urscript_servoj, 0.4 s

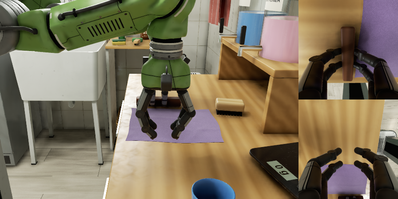R joints 1 -14 64 56 129 135 -52, 499 -204 77, 0 -1 -100, -100 0 0, 28, tips 18 -22 146, 18 22 147, -18 22 147, -18 -22 147. L joints -14 -9 51 58 136 125 -120, 491 94 22, 0 0 -100, 0 -100 0, 22, tips 18 17 146, 18 -20 146, -18 -20 146, -18 18 146. Torso joints 813. Base. Camera 477 -707 338, -2 93 -37, 100 2 1
servoj([0.0117, -0.2357, 1.1139, 0.9837, 2.2539, 2.3590, -0.8989]) # right
rq_move(199) # right
set_thumb([0.018, -0.022, 0.146]) # right
set_index([0.018, 0.022, 0.147]) # right
set_middle([-0.018, 0.022, 0.147]) # right
set_ring([-0.018, -0.022, 0.147]) # right
servoj([-0.2469, -0.1499, 0.8972, 1.0057, 2.3753, 2.1828, -2.0902]) # left
rq_move(211) # left
set_thumb([0.018, 0.017, 0.146]) # left
set_index([0.018, -0.020, 0.146]) # left
set_middle([-0.018, -0.020, 0.146]) # left
set_ring([-0.018, 0.018, 0.146]) # left
set_torso([0.813])
set_base([0.000, 0.000, 0.0000])

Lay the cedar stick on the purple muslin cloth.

servoj([-0.2592, -0.1410, 0.9121, 1.0190, 2.3366, 2.2449, -1.9507]) # left
rq_move(241) # left
set_thumb([0.018, 0.000, 0.138]) # left
set_index([0.018, 0.006, 0.135]) # left
set_middle([-0.018, 0.006, 0.135]) # left
set_ring([-0.018, -0.005, 0.136]) # left
set_base([0.000, 0.000, -0.0001])
